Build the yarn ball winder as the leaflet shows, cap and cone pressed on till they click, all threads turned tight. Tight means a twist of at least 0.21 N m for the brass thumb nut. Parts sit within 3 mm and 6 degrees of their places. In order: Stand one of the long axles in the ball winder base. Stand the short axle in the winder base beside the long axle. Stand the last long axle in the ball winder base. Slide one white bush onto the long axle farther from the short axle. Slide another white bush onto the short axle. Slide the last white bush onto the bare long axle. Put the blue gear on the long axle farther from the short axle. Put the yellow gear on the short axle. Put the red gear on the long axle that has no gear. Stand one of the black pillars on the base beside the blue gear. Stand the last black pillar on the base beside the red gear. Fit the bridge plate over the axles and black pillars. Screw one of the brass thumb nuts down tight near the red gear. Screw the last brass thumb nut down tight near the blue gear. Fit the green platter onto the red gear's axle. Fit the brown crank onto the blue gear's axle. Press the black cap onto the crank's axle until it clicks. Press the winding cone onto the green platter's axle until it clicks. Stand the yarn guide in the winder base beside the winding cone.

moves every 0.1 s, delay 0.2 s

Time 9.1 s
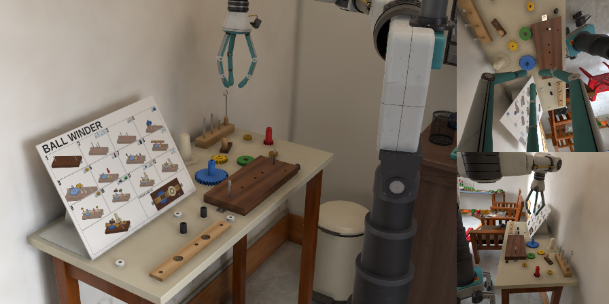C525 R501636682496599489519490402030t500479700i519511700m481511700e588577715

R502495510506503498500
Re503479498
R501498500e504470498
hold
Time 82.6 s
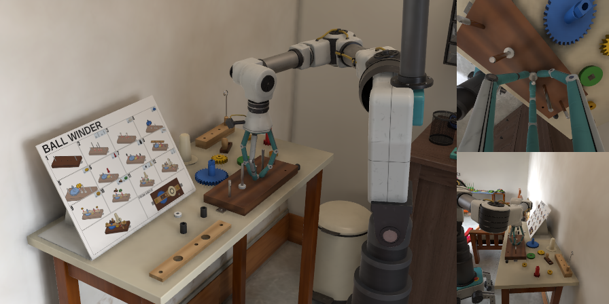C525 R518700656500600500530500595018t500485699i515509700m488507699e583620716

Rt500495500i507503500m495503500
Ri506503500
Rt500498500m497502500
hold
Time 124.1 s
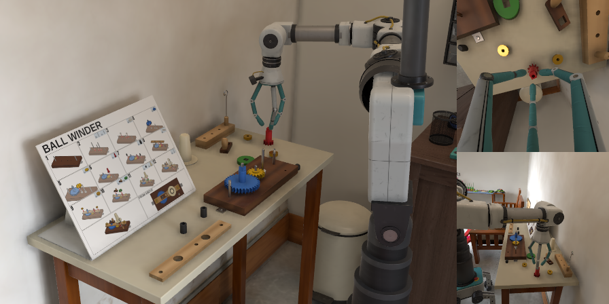C525 R532691730500600500482500598033t500477700i520511699m480511699e620611715

R500522499t500503500i498499500m502499500
R500518499t500505500i497498500m504498500
R501513499t500505500i497498500
Rt500505500i497498500m503498500
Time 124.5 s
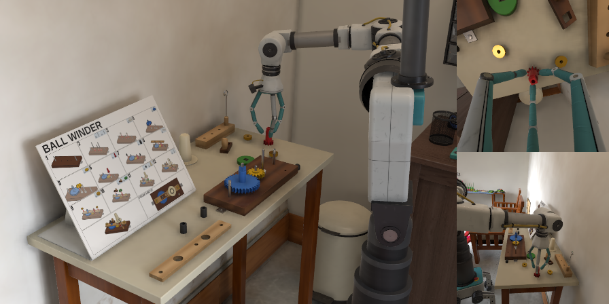C525 R532699730500600500482500598030t500479700i519511699m481511699e619612715

Rt500505500i497498500m503498500
Rt500505500i497498500m503498500
Rt500505500i497498500m503498500
Rt500500499i496498500m499500500
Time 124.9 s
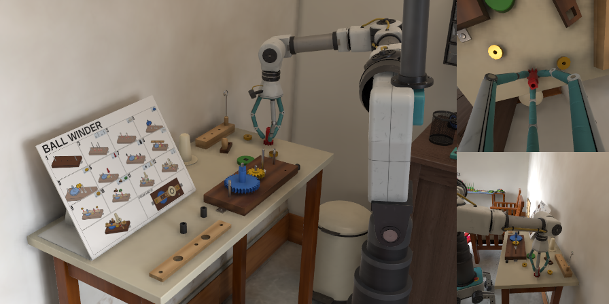C525 R532702730500600500482500598019t500486700i515508699m486508699e619612715

Rt500504499i496498499m504497499
Rt500508497i492495497m510494496
Ri493496497
R500495495500501500500m509495497
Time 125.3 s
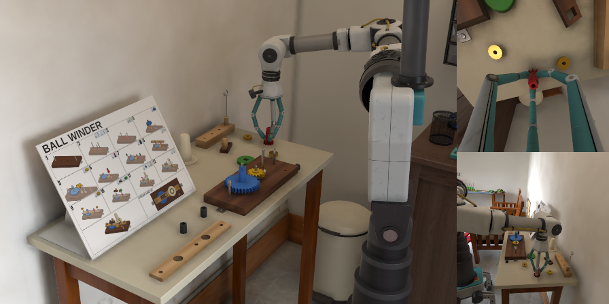C525 R532702730500600500482500598017t500487699i513508699m486508699e619612715

R499488488500504500500t500506498
R498481478500511500500i492496497m509494497
R496476468500519500500
R495473456500529500500
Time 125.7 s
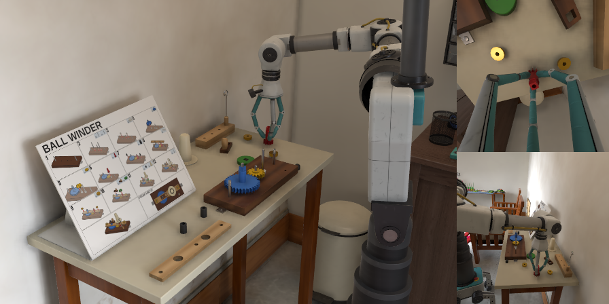C525 R532699728500600500486500599016t500488699i513508699m486508699e619611715

R492471447500539500500i492495497m510493496
R492470440500548500500t500507498
R492470438500554500500
R492471438500557500500t500508498i490495497m512493496
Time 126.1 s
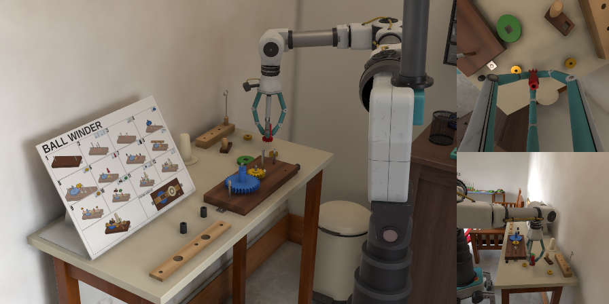C525 R529691712500600500525500597016t500488699i513508699m486508699e618611715

R491471438499558500500t500509497i489494496m513492495
R491471437499558500500
R491470436499557499500
R492472438499552499500m512492495
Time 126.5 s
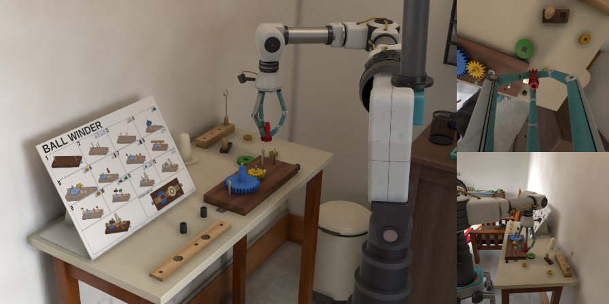C525 R526681692499600500579500562016t500488699i513508699m486508699e612612716

R492476442500544500500e464503503
R494483449500533500500e466501501
R495491457500523500500
R497499468500514499500
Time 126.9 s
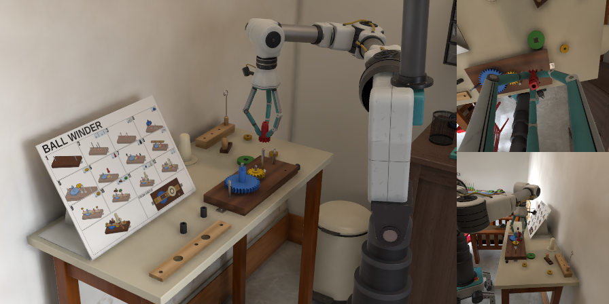C525 R524673673499600500599501514016t500488699i513508699m486508699e599614717

R498505480
R499506490499503500500
hold
R501502498
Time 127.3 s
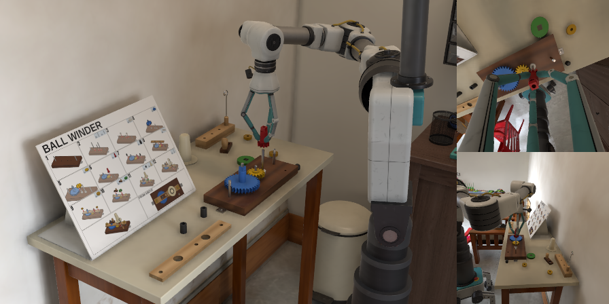C525 R523674664500600500600500502016t500488699i513508699m486508699e592615717

hold
hold
hold
hold
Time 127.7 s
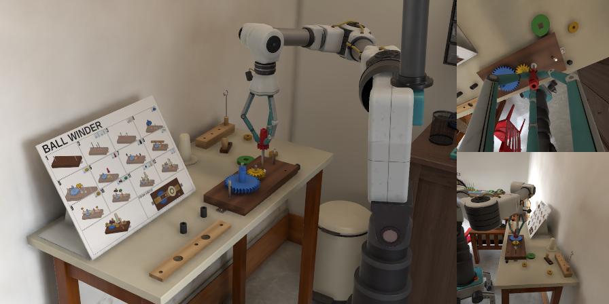C525 R523675664500600499600500501016t500488699i513508699m486508699e593615717

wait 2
R501499499
R500500500
R500501500t500508498i488495496
R500503500
R501504499
R501504499
hold
